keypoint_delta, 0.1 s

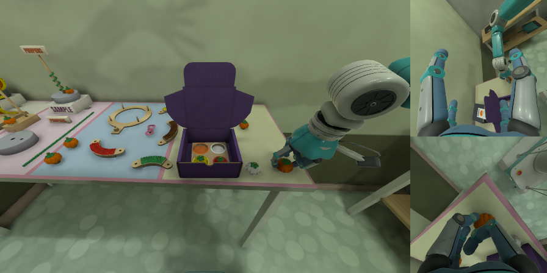R 234 292 233, -1 99 14, -100 -1 -3, 37, tips 0 -7 123, -17 0 79, 0 43 123, -32 0 123. L 8 -164 181, 89 38 26, 28 -1 -96, 126, tips 0 73 123, 73 0 123, 0 -73 123, -73 0 123. Base. Head 0 40. Camera 1096, 0 64 76, 100 0 0

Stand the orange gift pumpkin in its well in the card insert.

R498469499486501500515501501t500505497i500500500m500491499r500500500 B500500500 E500500
